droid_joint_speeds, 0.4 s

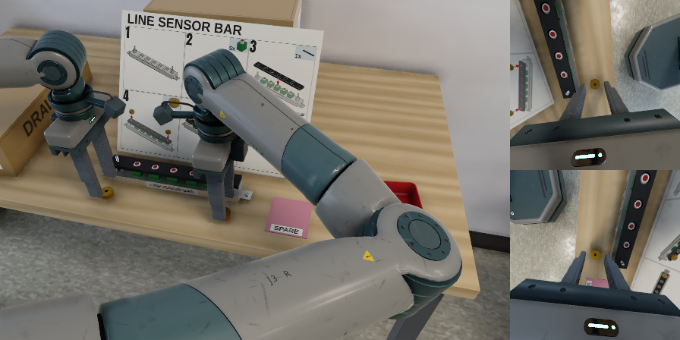R joints 58 63 -52 116 -99 104 -31, 516 -398 44, 0 0 -100, 98 -22 0, 46. L joints 87 -4 -89 79 86 -90 -19, 570 -159 44, 0 0 -100, -98 21 -1, 45. Torso joints 544. Camera 11 -455 604, 73 0 -69, 0 -100 1

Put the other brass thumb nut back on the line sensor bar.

[-0.09, 0.00, -0.03, -0.01, -0.08, -0.09, -0.02, 0.64, -0.07, 0.00, -0.04, -0.01, -0.06, 0.05, 0.00, 0.64, 0.000]
